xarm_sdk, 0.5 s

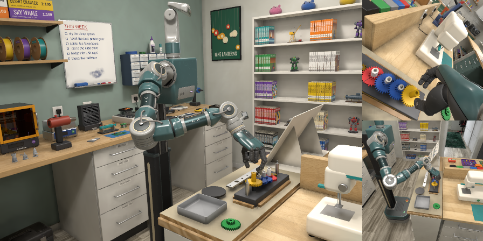R 544 -181 141, -1 0 -100, 100 -9 -1, 32, tips 15 24 124, 23 71 125, 6 70 125, -10 40 66, -21 39 60. Base. Camera 990 -1192 550, -59 78 -20, 80 60 -5
arm.set_servo_cartesian([544.2, -180.8, 141.3, -179.5, 0.3, 84.9])
arm.set_gripper_position(281)
arm.move_thumb(15.1, 23.7, 123.9)
arm.move_index(23.4, 70.6, 125.2)
arm.move_middle(6.3, 70.2, 125.2)
arm.move_ring(-10.0, 40.1, 66.3)
arm.move_little(-21.3, 39.0, 59.9)
base.move(0.0, 0.0, 0.0)

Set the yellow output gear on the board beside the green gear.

arm.set_servo_cartesian([543.8, -180.3, 120.4, -179.6, 0.4, 84.9])
arm.set_gripper_position(291)
arm.move_thumb(15.3, 22.9, 123.9)
arm.move_index(23.4, 70.9, 125.2)
arm.move_middle(6.3, 70.7, 125.2)
arm.move_ring(-10.3, 40.6, 65.6)
arm.move_little(-21.1, 39.0, 60.1)
base.move(0.0, 0.1, 0.0)
